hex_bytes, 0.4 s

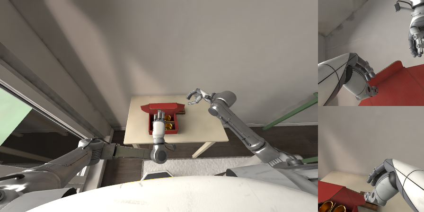R 208 559 473, -58 81 8, 2 -8 100, 26, tips 15 30 134, 25 71 136, 7 72 135, -11 43 71. L 10 572 360, -2 36 93, 2 93 -36, 24, tips 15 -29 134, 25 -69 135, 7 -69 135, -11 -43 71. Base. Head -6 53. Camera 799, 0 80 60, 100 0 0

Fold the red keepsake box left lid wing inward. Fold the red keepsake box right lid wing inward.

801805887800800800C0A80080080080080080080080080080080080046C5888A26648B377AC128008008008077DC80D8097EF808800800800800800800800800
